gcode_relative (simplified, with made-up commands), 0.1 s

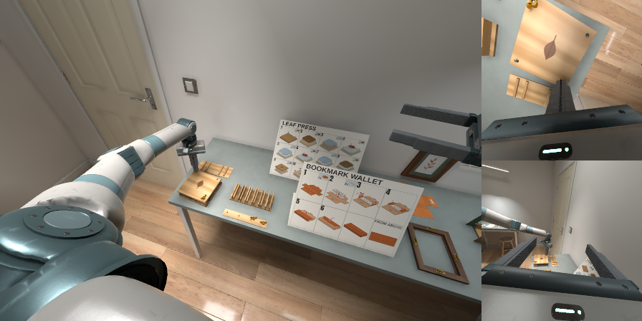R 659 -60 574, 11 99 -10, 99 -11 0, 128. L 604 630 75, 0 0 -100, -68 73 0, 2. Base. Camera 126 46 832, 60 39 -70, 54 -84 0

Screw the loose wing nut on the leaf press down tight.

T2 G91 G1 X-0.2 Y0.4 Z0.0 A0.0 B-0.1 C-12.1 S0.0
